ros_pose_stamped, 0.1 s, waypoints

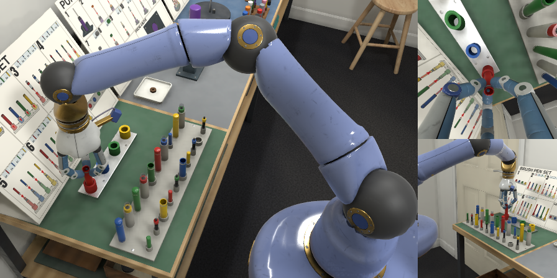R 625 -6 85, 0 0 -100, -50 86 0, 11, tips 0 -11 146, 12 7 146, -13 8 146. Base. Camera 257 420 801, 15 -64 -75, -95 -31 7
pose: {position: {x: 0.6246, y: -0.0062, z: 0.0853}, orientation: {x: -0.261, y: 0.965, z: -0.001, w: 0.001}}
gripper: {position: 0.0106}
thumb: {thumb_x: 0.0000, thumb_y: -0.0108, thumb_z: 0.1459}
index: {index_x: 0.0121, index_y: 0.0074, index_z: 0.1460}
middle: {middle_x: -0.0128, middle_y: 0.0075, middle_z: 0.1460}
base: {forward: 0.0000, left: 0.0000, turn_left: 0.000}

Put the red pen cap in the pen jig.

pose: {position: {x: 0.6247, y: -0.0061, z: 0.0800}, orientation: {x: -0.258, y: 0.966, z: 0.000, w: 0.000}}
gripper: {position: 0.0000}
thumb: {thumb_x: 0.0000, thumb_y: -0.0011, thumb_z: 0.1408}
index: {index_x: -0.0018, index_y: 0.0017, index_z: 0.1389}
middle: {middle_x: 0.0012, middle_y: 0.0011, middle_z: 0.1380}
